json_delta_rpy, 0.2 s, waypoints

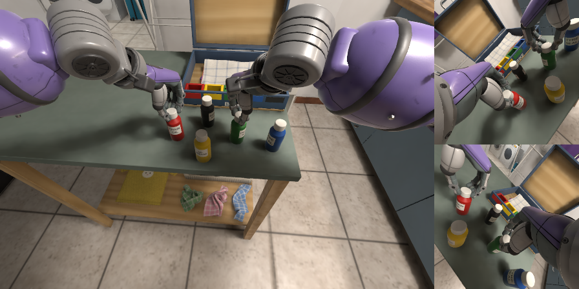R 516 -17 94, -1 0 -100, 92 38 0, 19, tips 16 29 124, 21 63 125, 4 63 125, -13 58 122. L 514 144 94, 0 0 -100, -93 37 0, 19, tips 15 -29 124, 22 -63 125, 4 -63 126, -12 -58 121. Base. Head 5 52. Camera 189 7 395, 61 5 -79, 9 -100 0

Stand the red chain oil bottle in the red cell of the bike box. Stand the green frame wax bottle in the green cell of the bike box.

{"right": {"position": {"x": 3.0, "y": 0.3, "z": 15.0}, "rotation": {"roll": 0.1, "pitch": -0.4, "yaw": -0.3}, "grip": 0.04, "thumb": {"thumb_x": 0.8, "thumb_y": 9.2, "thumb_z": -2.1}, "index": {"index_x": -0.4, "index_y": -6.0, "index_z": -1.9}, "middle": {"middle_x": 0.7, "middle_y": -3.0, "middle_z": -1.9}, "ring": {"ring_x": 0.0, "ring_y": -0.1, "ring_z": 0.0}}, "left": {"position": {"x": 3.1, "y": -0.7, "z": 15.0}, "rotation": {"roll": -0.2, "pitch": -0.1, "yaw": 0.2}, "grip": 0.04, "thumb": {"thumb_x": 0.8, "thumb_y": -9.7, "thumb_z": -2.7}, "index": {"index_x": -0.4, "index_y": 4.9, "index_z": -1.3}, "middle": {"middle_x": -0.6, "middle_y": 2.7, "middle_z": -1.6}, "ring": {"ring_x": 0.0, "ring_y": -0.1, "ring_z": 0.0}}, "base": {"forward": 0.5, "left": 0.0, "turn_left": 0.0}, "head": {"pan": 0.1, "tilt": 0.0}}
